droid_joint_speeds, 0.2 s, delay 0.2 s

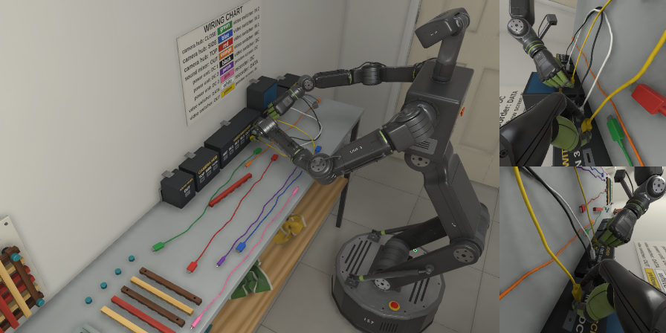R joints 68 18 -75 61 81 -35 -75, 684 -22 894, 68 0 -73, -4 100 -3, 16, tips 15 25 124, 15 68 125, 6 43 74, -10 40 66, -21 39 59. L joints 52 31 -47 70 80 -46 -87, 665 157 891, 66 -1 -75, -3 100 -4, 7, tips 13 -32 124, 15 -62 125, 7 -45 62, -10 -43 56, -22 -41 51. Torso joints 428. Base. Camera -97 1438 1911, 41 -67 -62, -86 -52 -1

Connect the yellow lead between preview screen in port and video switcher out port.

[0.00, 0.00, 0.00, 0.00, 0.00, 0.00, 0.00, 0.84, 0.000, 0.000, 0.000, 0.000, 0.000, 0.000, 0.000, 0.000, 0.000, 0.000, 0.000, 0.000, 0.000, 0.000, 0.000, 0.03, -0.05, 0.01, -0.12, 0.04, -0.01, -0.10, 1.00, 0.000, 0.000, 0.000, 0.000, 0.000, 0.000, 0.000, 0.000, 0.000, 0.000, 0.000, 0.000, 0.000, 0.000, 0.000, 0.000, 0.000, 0.000, 0.00]
